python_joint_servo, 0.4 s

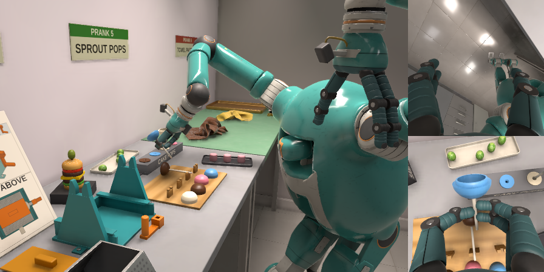R joints 146 67 -121 124 -102 80 36, 507 -255 953, 41 -42 -81, -69 -72 3, 1, tips 0 -11 129, 12 7 130, -12 7 130. L joints 47 135 -1 100 -44 103 -70, 345 398 1165, 0 0 -100, 0 -100 0, 126, tips 0 75 145, 12 -74 147, -12 -74 147. Torso joints 404. Base. Camera 758 812 1283, -35 -90 -26, -94 35 3
right.servo_j([2.548, 1.168, -2.107, 2.164, -1.772, 1.398, 0.628])
right.gripper.move(0.001)
right.move_thumb(0.000, -0.011, 0.129)
right.move_index(0.012, 0.007, 0.130)
right.move_middle(-0.012, 0.007, 0.130)
left.servo_j([0.812, 2.354, -0.014, 1.750, -0.761, 1.796, -1.219])
left.gripper.move(0.126)
left.move_thumb(0.000, 0.075, 0.145)
left.move_index(0.012, -0.074, 0.147)
left.move_middle(-0.012, -0.074, 0.147)
torso.move(0.404)
base.move(0.000, 0.000, 0.000)

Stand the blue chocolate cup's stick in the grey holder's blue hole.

right.servo_j([2.540, 1.153, -2.206, 2.303, -2.071, 1.603, 0.845])
right.gripper.move(0.000)
right.move_thumb(0.000, -0.007, 0.127)
right.move_index(0.012, 0.004, 0.129)
right.move_middle(-0.012, 0.004, 0.129)
left.servo_j([0.814, 2.356, -0.012, 1.747, -0.759, 1.798, -1.219])
